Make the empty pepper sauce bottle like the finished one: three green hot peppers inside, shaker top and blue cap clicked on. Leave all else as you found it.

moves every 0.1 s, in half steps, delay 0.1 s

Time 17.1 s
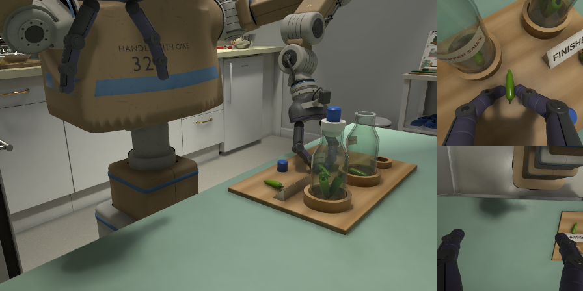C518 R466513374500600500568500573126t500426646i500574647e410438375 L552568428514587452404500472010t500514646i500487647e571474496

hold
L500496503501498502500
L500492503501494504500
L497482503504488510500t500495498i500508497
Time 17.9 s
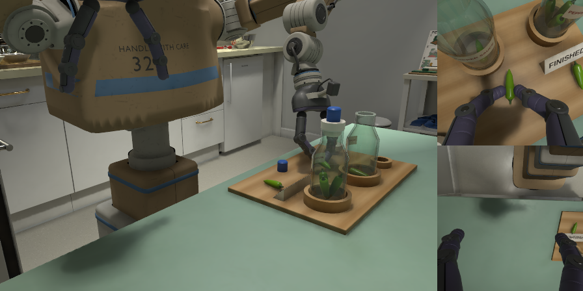C518 R466513374500600500568500573126t500426646i500574647e410438375 L551562427509590458410490457009t500513646i500487647e570471496

L495460486510472526500e489480494
L495462483508472525500
L494462481508472525500
L495464483510472523500
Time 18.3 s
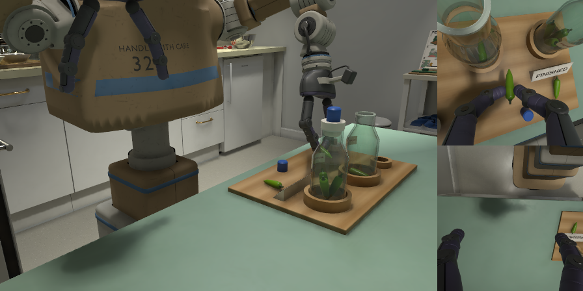C518 R466513374500600500568500573126t500426646i500574647e410438375 L550555424500594466423478440009t500513646i500487647e568466495

L496462480510472526500
L497464479508474525500
L500464479508474525500
L501464480508474525500
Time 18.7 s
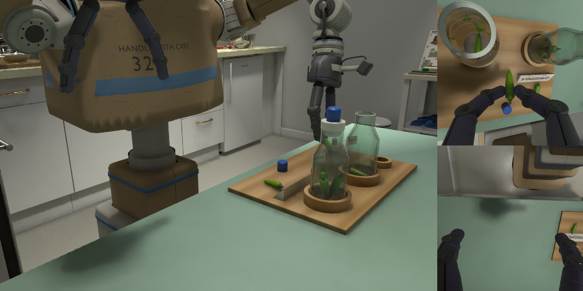C518 R466513374500600500568500573126t500426646i500574647e410438375 L549547420489595471442470424009t500513646i500487647e566465493

L501464480510472526500
L503464482510472523500
L505464482510472523500
L507464483508472525500
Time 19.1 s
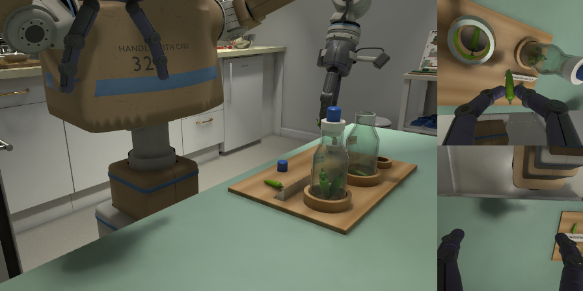C518 R466513374500600500568500573126t500426646i500574647e410438375 L550540415478594475463468413009t500513646i500487647e564465489

L511466485510472526500
L514466488510472526500
L518466490510472523500
L519466494510472523500
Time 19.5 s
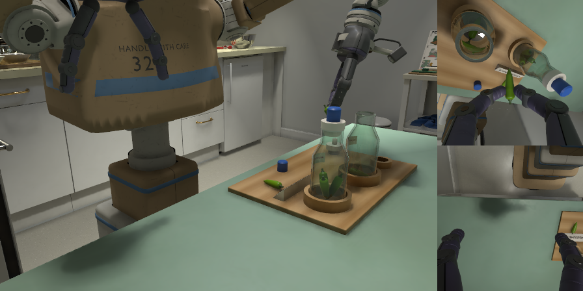C518 R466513374500600500568500573126t500426646i500574647e410438375 L552533412466591475488470405009t500513646i500487647e561465485

L521466497508474525500
L525468502510472526500
L527472506508472525500
L529474509508472525500
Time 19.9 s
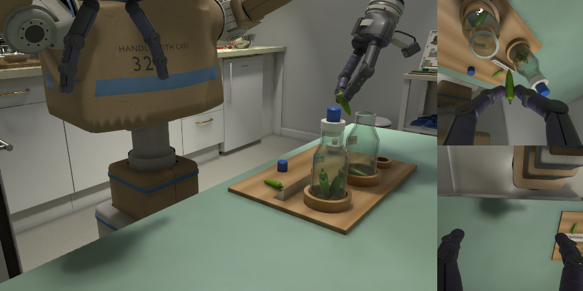C518 R466513374500600500568500573126t500426646i500574647e410438375 L557527411455585474512476404009t500513646i500487647e558465481

L532478515508472525500
L530484519510474523500
L531490523511472525500
L531498523508474525500
